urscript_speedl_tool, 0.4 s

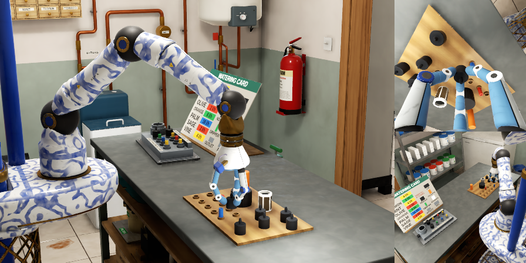R 82 550 1409, 1 100 1, -59 0 81, 22, tips 0 -17 146, 18 10 146, -18 10 147. Base. Camera 620, 0 25 97, 100 2 0

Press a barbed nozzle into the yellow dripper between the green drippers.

speedl(in_tool([-0.094, 0.235, -0.073, 0.00, 0.00, -0.09]), a=5)
rq_move(241)
set_thumb([0.000, 0.000, 0.000])
set_index([0.000, 0.000, 0.000])
set_middle([0.000, 0.000, 0.000])
set_base([0.000, 0.000, 0.000])
